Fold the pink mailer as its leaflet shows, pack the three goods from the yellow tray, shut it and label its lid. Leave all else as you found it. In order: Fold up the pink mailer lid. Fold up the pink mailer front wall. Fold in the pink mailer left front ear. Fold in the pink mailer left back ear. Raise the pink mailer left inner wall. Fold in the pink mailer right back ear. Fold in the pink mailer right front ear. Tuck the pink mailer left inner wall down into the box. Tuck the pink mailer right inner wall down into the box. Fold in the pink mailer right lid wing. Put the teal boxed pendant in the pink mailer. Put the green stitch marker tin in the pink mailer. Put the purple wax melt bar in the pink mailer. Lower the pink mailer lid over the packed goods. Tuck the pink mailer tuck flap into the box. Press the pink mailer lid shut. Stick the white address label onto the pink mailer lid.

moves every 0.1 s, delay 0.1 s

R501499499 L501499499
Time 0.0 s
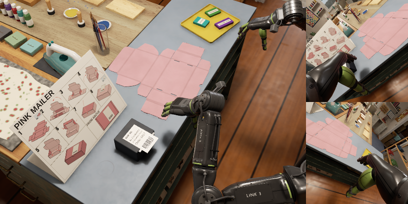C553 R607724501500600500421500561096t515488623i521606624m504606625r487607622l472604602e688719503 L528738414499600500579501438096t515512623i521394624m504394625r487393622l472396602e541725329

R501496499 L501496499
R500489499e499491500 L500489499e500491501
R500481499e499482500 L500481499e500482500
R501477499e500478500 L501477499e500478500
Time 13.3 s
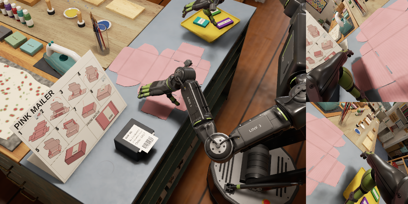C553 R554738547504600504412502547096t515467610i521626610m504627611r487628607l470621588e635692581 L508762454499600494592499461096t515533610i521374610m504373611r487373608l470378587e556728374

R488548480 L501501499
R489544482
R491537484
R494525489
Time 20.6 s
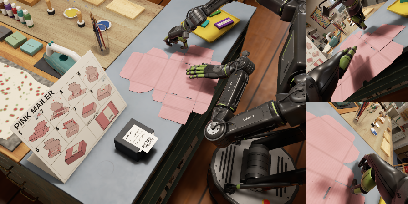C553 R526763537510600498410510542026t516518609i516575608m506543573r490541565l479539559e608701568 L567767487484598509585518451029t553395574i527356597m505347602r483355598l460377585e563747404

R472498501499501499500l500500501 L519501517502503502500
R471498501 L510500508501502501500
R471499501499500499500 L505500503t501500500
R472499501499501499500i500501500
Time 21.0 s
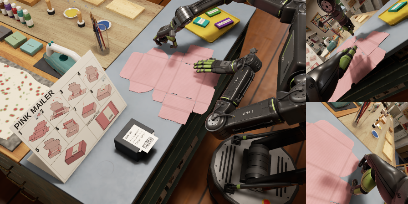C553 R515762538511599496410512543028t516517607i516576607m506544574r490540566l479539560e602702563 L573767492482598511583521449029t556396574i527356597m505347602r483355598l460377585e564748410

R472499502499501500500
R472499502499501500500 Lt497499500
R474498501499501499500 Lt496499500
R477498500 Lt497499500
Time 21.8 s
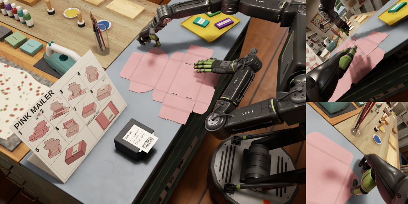C553 R496763539514599493412516544029t516517607i516577607m506544574r490540566l479539560e587705544 L573767493482598511583521449030t555396574i527356597m505347602r483355598l460377585e565748410

hold
hold
R499514498 L504515497
R498527497e494512487 L507530494
R499524497 L506529495
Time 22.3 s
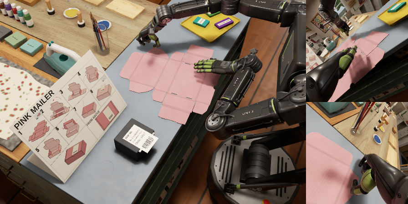C553 R496767539514599493412516544029t516517607i516577607m506544574r490540566l479539560e586707541 L574772492482598511583521449030t555396574i527356597m505347602r483355597l460377585e567751408

R500511499 L502520498
R502507499 L501516499
R502506499 L501515499e502502495
L501515499e501501496
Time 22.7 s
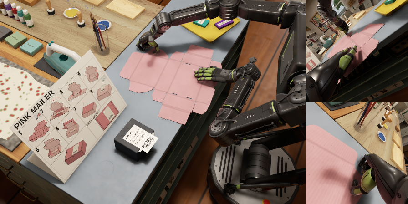C553 R495772539514599493412516544029t516517607i516577607m506544574r490540566l479539560e586709540 L574780491482598511583521449030t555396574i527356597m505346601r483355597l460377585e568753406

R502504499 L501517499i500501500m500502502r499500500
L500515499i501502502m500502503
Ri500500502
Li501503504m501505507r500504505
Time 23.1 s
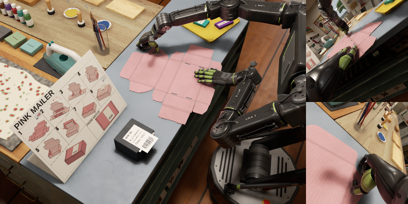C553 R495773539513599493412515545029t516517607i516577606m506544574r490540566l479539560e586709540 L575784492478597514582526450035t555396574i526352591m504341594r482350592l460377585e569754404

Li501504506m501506509r500505506
R502504499 Li502505506m501507509r500506507
R505503497 Li502506508m501508510r501507508l500501501
R508503496i500500502 Li502508510m501510512r501507508
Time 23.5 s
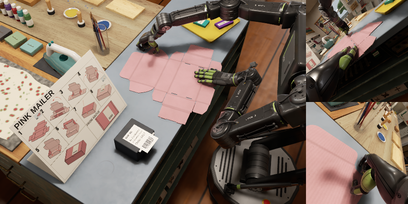C553 R495773539513599493412514545029t516517607i516577607m506544574r490540566l479539560e586709540 L575784492477596514582527450035t555396574i526352591m504341594r482351592l460377585e569754404

R510502496 Li502507509r501509510
R511501496 Li501508509m501510512r500509510
R511501496 Lm501511513r500509510
R510500496 Li501508508m501512514r500509511
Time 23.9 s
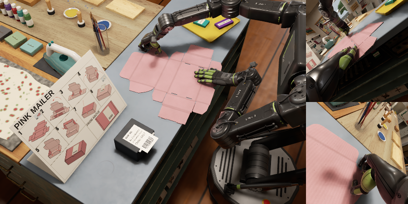C553 R498772537513599493412515545029t516517607i516577608m506544574r490540566l479539560e588708545 L574783492477596515582528450033t555396574i527354594m504343597r482353594l460377585e569753404

R508501497 Li501509510m501513514r500508509
Li501509510r500509510
Ri500495500
Ri500493500 Li501509509m501513514
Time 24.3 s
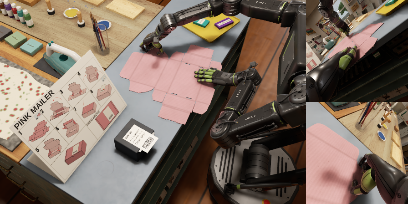C553 R500772536513599493412515544031t516517607i516582609m506544574r490540566l479539560e589708547 L574783492476596516582529450031t555396574i527356597m504345600r482355597l460377585e569753404

R504502500i500492499 Lm501514514
R503499500 Lr500509509
R503494500i501491499 Lm500515514
R503488499i501490498 Lm500514513r500508508
R503483498 Lm501514513
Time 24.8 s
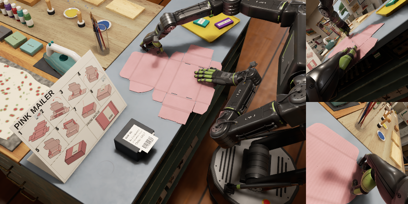C553 R500769536514599493412515545031t516517607i515580609m506544574r490540566l479539560e589707547 L574783492475596516582529450030t555396574i527357598m504346601r482356598l460377585e569753404

R505480497i501490497
R507479496i501490497 Li501507507m501514514
R511478495i501489497
R514479493i501489497e507486511 Lr500507507
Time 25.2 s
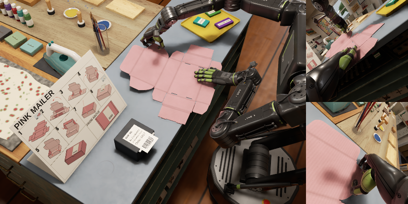C553 R502760536513599493412515545031t516517607i515580609m506544574r490540566l479539560e591702550 L574783492475596516582529450030t555396574i527357598m504346601r482356598l460377585e569753404

R516481492i502488496 Lm501515514
R517485491i502486496
R514492492i502485496 Li501506506r501507506
R508499494 Lr501506506
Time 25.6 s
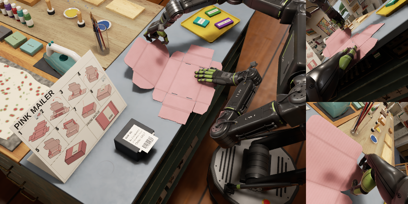C553 R507753534513599493412514545029t516517607i516578607m506544574r490540566l479539560e594698555 L574783492475596516582529451029t555396574i527358598m504346601r482356598l460377585e569754404

R497510498i502488497
R488520501i501490498 Lm501515514r501507507
R486525501i501492499 Li501505506r501506507
R487524501i500494500
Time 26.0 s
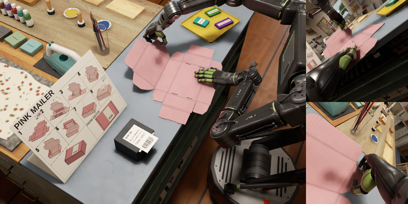C553 R502758536514599493412515545027t516517607i517573605m506544574r490540566l479539560e591701550 L574783492475596516582529451030t555396574i527357597m504346601r482356598l460377585e569754404

R487518501 Lm501516515r501506506
R486511501i500497501 Li501505505
R490504501i500500501 Li501506506
Ri499506502
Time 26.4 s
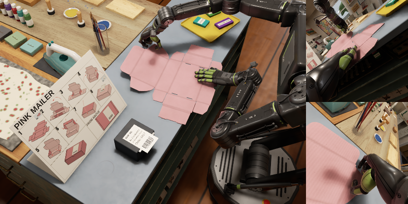C553 R497764537514599493412516544025t516517607i517569606m506544574r490540566l479539560e587705543 L574783492475596516582529450030t555396574i527357598m505346601r483356598l460377585e569754404

Ri499507501 L502513497i501505505
R500499501i499506501
Lr500506506
Ri500502500 Lm500517516
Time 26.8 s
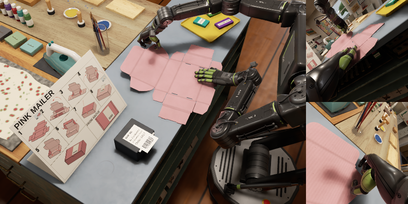C553 R497764538514599493412516544028t516517607i516576608m506544574r490540566l479539560e587705543 L574783492475596516582529450030t555396574i527357597m505346601r483356598l460377585e569754404

R499500500499500501500 Li501505504
R496499506496499506500 Li501504504
R492499513493498511500
R490499518492497513500 Li500504505
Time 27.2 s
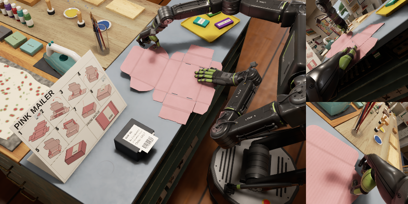C553 R495764539508599489410512543029t516517607i516577608m506544574r490540566l479539560e588706545 L574783492476596516582529450030t555396574i527357597m505346601r483356598l460377585e569754404

R490499518491497514500 Li500505505m500518516
R489499519490498514500
R488500519491498514500 Li501504505m500518517
R488502518491497514500 Li501505505
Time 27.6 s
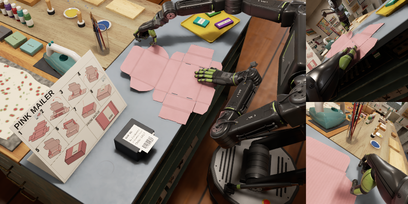C553 R489763548486596475408497538029t516517607i516577608m506544574r490540566l479539560e594712552 L574783492475596516582529450030t555396574i527357597m504346601r482356598l460377585e569754404

R490504516491497513500 Li501504505m500518517r500506507
R492506513491498513500 Lm500519517
R493508509491498514500 Lm500518516r500505506
R495512504491497514500 Li501504504
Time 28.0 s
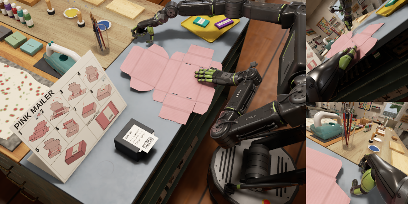C553 R485765553471588463408485536029t516517607i516577608m506544574r490540566l479539560e595717552 L574783492475596516582529450030t555396574i527357597m504346601r482356598l460377585e569754404

R499515499492498513500 Lm500519517r500505505
R510510495496499508500 Lm501519517r500504505
R520503492498500503500e529509528
R522500488497499502500e527503527 Lr500504504
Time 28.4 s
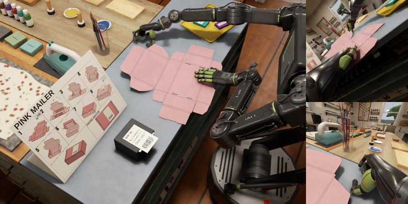C553 R486770553459579455410474536029t516517607i516577608m506544574r490540566l479539560e599727552 L574783492475596516582529450030t555396574i527357597m504346601r482355598l460377585e569754404

R518500483494498502500 Lr501508508
R510500480490497503500 Lm501520517r501505504
R503498478487496505500 Lr501504504
R506489475489496505500t501500500 Li501503503r501503503
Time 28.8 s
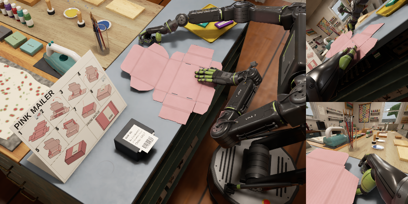C553 R492769544457570443410474536029t515517607i516577608m506544574r490540566l479539560e609732559 L574782492475596516582529451029t555396574i527357598m504347602r482356599l460377585e569753404

R513479475491497503500 Lr500503502
R514475481491498503500 Li501502502r500503502
R512476488490498503500t502500499 Lr500503501
R513476491488498498500 Lr501503501
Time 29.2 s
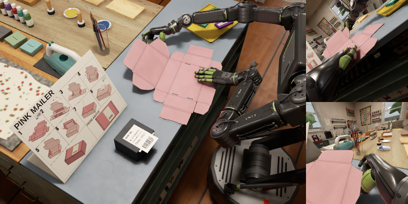C553 R497759536456559432410474536029t515517607i516577608m506544574r490540566l479539560e616733563 L574783492475596516582530451029t555396574i527357597m504347602r482356599l460377585e569753404

R516477490487498492500 Lm501519517
R518480486489499489500t503499500e509475518 Lr501504503
R521484482493500487500 Lr501503503
R523494481495500486500 Lr500501500
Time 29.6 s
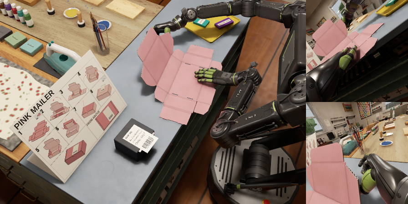C553 R506751531465553422407493537028t515518606i516577608m506544574r490540566l479539560e620724570 L574783492475596516582529451030t555396574i527357597m504346601r482356597l460377585e569753404

R524504481495500486500t504498500
R522513482495501486500 Lm502521519r500500501
R519518483497500486500 Li501503504r501504505
R515521485504499490500t500497500 Lr501504506
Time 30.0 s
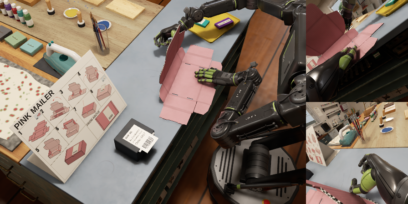C553 R515755523476553418408515536028t519518606i516577608m506544574r490540566l479539560e622719573 L574783492476596516582529450031t555396574i527356596m504345600r482355596l460377585e569753404

R511521487511498495500t498497500 Lm502522520
R510519490515498497500t497497500 Lm502522520r500502503
R512517492516498498500e496491501 Lm502523520r500504504
R513511494516498498500t497498500e499491502 Lr500505506
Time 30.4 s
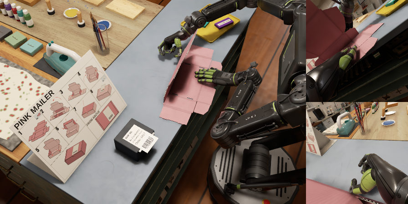C553 R520763519482566427408515537029t518517607i516577608m506544574r490540566l479539560e621717573 L574783492476596516582529450030t555396574i527356597m504345601r483355597l460377585e569753404

R514507495516498498500t497498500e499494501 Lr500504505
R514506496516498498500e497493500 Lr500504505
R512507497514498498500t497498499e498496500
R509506498511498498500t497498499 Lm501523520
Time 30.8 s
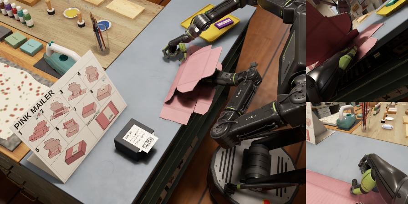C553 R526767517487583445408510537029t517517607i516577608m506544574r490540566l479539560e620713574 L574783492475596516582529450030t555396574i527356597m504346601r483355598l460377585e569753404

R507506498507499499500t497498499
R505505499t497498499 Li501502503m501524520
hold
R498501502498500500500 Li501502502
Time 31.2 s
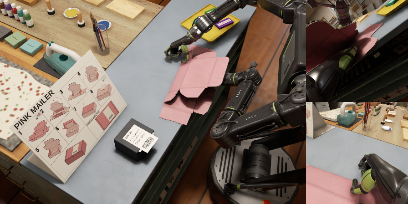C553 R528768517488586450408509537027t516518607i516577608m506544574r490540566l479539560e620713574 L574783492475596516582529450030t555396574i527356597m504346601r483355598l460377585e569753404

R491497504494500501500 Li500502502
R484495506490501501500t498497499
R480495507486501501500t499498499 Li500502501r499504504
R479497507485502502500 Li500502502m502524520
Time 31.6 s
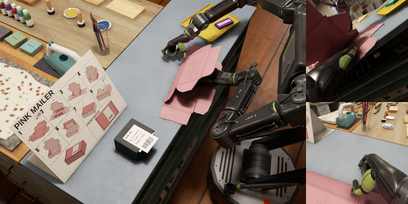C553 R522766519488577438408515536030t514516607i516577608m506544574r490540566l479539560e619714573 L574783492475596516582529450030t555396574i527357597m504346601r482356598l460377585e569753404

R479499508487503502500t500499499 Li500503502r500503504
R480500507492502500500t501499499
R482501507t502500499
R483504506499500500500t502501500 Li500503504r500503503
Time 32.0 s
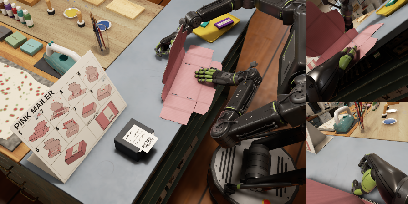C553 R514765521486568429409519536030t514516607i516577608m506544574r490540566l479539560e616716571 L574783492475596516582529451029t555396574i527357597m504346602r482355598l460377585e569753404

R486507505 Li500503503m502525520
R491505503
R495501502 Li500503503
R498500501
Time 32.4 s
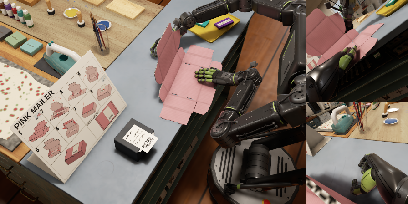C553 R509767523486568428409519536029t516517607i516577608m506544574r490540566l479539560e612719567 L574783492475596516582529450029t555396574i527358597m504347602r482356598l460377585e569753404

R499500500 Li500502503
Li500503504
Lr500503502
Li500502503
Li500501502
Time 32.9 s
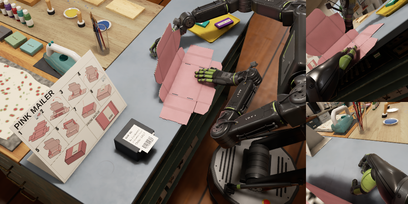C553 R509767523485568428409519536029t516517607i516577608m506544574r490540566l479539560e612719567 L574783492475596516582529450029t555396574i527357597m504347602r482356598l460377585e569753404

hold
Li500501501r500501502
Li500503504
R499500500 Li500503503
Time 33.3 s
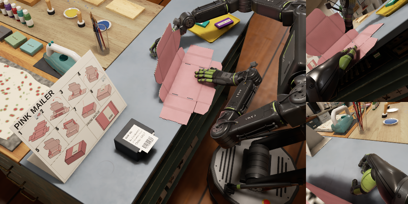C553 R509767523485568428409519536029t516517607i516577608m506544574r490540566l479539560e612719567 L574783492475596516582529450030t555396574i527356597m504346601r482355597l460377585e569753404

Li500502502m503525520r500503503
Li500503503
Li500501501
Li500502502r500503504
R500497508502496501500 L502508497
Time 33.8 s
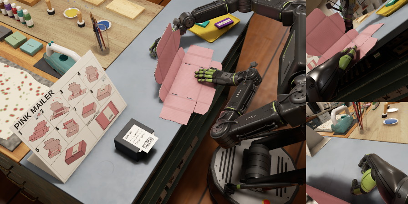C553 R509768523485568428409519536029t516517607i516577608m506544574r490540566l479539560e612719567 L574783492475596516582529450030t555396574i527356597m504346601r482356597l460377585e569753404

R501493523506490503500 L502498496i500502502m502525521
R506491533508486504500 L502489497r500502502
R515490533508484506500 L503483497i500499499m501523518
R526490528508483507500 L503484495497500496500m501518513r500498497
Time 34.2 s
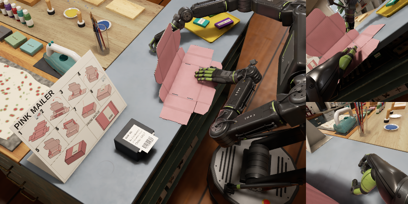C553 R510766532492573432404513526029t516517607i516577608m506544574r490540566l479539560e613719568 L574779492478597514582526450026t555396574i527358599m506353609r482358601l460377585e568752405

R535491523507483507500e526496516 L501490492499500498500m500512508r500497497
R542492517507484507500 L499494491500500500500m499507503
R546492510507484507500 L497495490501500501500m498498499e495495492
R548493503508484506500 L496496491501500502500m498493496
